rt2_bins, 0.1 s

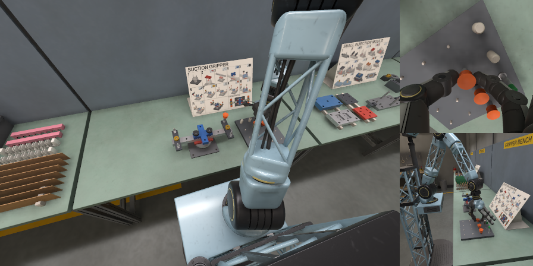R 466 -297 61, 4 -3 -100, 80 -60 5, 21, tips 0 -24 176, 30 122 159, 0 20 178, -30 124 157. Base. Head -17 54. Camera 11 181 755, 56 -17 -81, -29 -96 0

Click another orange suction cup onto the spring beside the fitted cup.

0 126 135 139 128 128 128 252 128 134 125 128 125 131 128 119 122 128 126 129 128 128 128 128 128
